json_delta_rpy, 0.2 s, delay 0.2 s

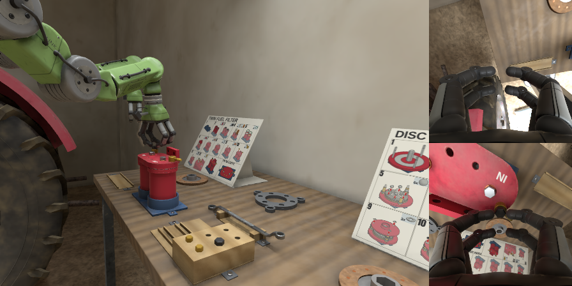R 512 117 969, 12 6 -99, -45 89 0, 17, tips 18 -17 131, 18 17 131, -18 16 131, -18 -16 131. L 529 458 1032, 0 0 -100, -24 -97 0, 15, tips 19 15 131, 18 -16 131, -18 -15 131, -18 16 131. Base. Camera 195 -734 1109, 54 83 -14, 84 -54 2

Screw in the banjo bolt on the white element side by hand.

{"right": {"position": {"x": -7.1, "y": 2.2, "z": -0.1}, "rotation": {"roll": -0.3, "pitch": 0.0, "yaw": 24.6}}}
